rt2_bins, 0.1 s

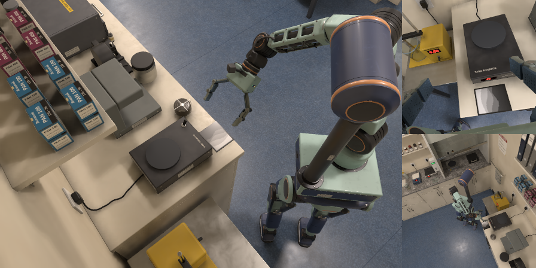R 100 471 252, -53 48 -70, 67 75 0, 138. Camera -539 438 1203, 49 8 -87, 12 -99 -2

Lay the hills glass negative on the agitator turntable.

0 132 129 109 125 126 127 0
